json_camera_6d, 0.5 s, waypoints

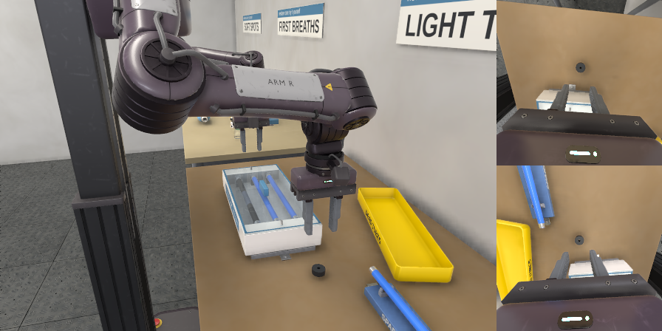R 141 117 675, 4 92 38, -98 11 -16, 40. L 11 -59 1133, 3 93 38, 98 -10 16, 40. Base. Camera 483, -3 -93 -38
{"right": {"position": [0.141, 0.117, 0.675], "rotation": [0.187, 0.366, -0.912, -0.982, 0.106, -0.159], "gripper": 0.040}, "left": {"position": [0.011, -0.059, 1.133], "rotation": [-0.191, -0.365, 0.911, 0.981, -0.104, 0.164], "gripper": 0.040}, "base": [0.000, 0.000, 0.000]}

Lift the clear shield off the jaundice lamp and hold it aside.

{"right": {"position": [0.142, 0.112, 0.671], "rotation": [0.187, 0.368, -0.911, -0.982, 0.100, -0.161], "gripper": 0.040}, "left": {"position": [0.033, 0.001, 0.958], "rotation": [-0.191, -0.366, 0.911, 0.981, -0.099, 0.166], "gripper": 0.040}, "base": [0.000, 0.000, 0.000]}
